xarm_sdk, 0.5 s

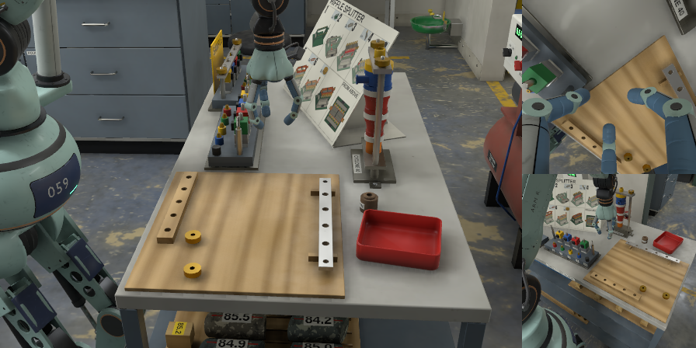R 445 228 140, 1 -1 -100, 62 -79 1, 53, tips 0 -35 147, 30 17 147, -30 17 147. Base. Camera 861 -841 634, -34 81 -48, 93 37 -3
arm.set_servo_cartesian([445.4, 228.3, 140.3, 179.5, -0.1, 38.2])
arm.set_gripper_position(320)
arm.move_thumb(0.0, -35.0, 146.9)
arm.move_index(30.0, 17.0, 146.8)
arm.move_middle(-30.0, 17.5, 146.6)
base.move(0.0, 0.0, 0.0)

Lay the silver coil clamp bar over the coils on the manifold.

arm.set_servo_cartesian([502.6, 174.7, 122.9, 179.8, 0.0, 60.8])
arm.set_gripper_position(321)
arm.move_thumb(0.0, -35.1, 146.8)
arm.move_index(30.1, 17.2, 146.9)
arm.move_middle(-29.5, 16.8, 146.2)
base.move(-0.1, -0.1, 0.0)
